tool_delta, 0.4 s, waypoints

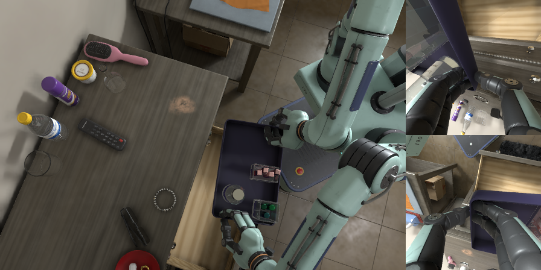R 229 983 210, -28 93 24, -22 18 -96, 0, tips 0 -14 176, 15 6 177, -15 6 176. L 72 986 -83, -39 76 52, -34 41 -85, 0, tips 0 13 175, 15 -8 177, -15 -9 177. Camera 1637, 0 98 19, 100 0 0

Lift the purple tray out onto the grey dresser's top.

R469483433501500500500t500530482i500487495m500482492 L457467446500501499500t500476488i500522487m500522489
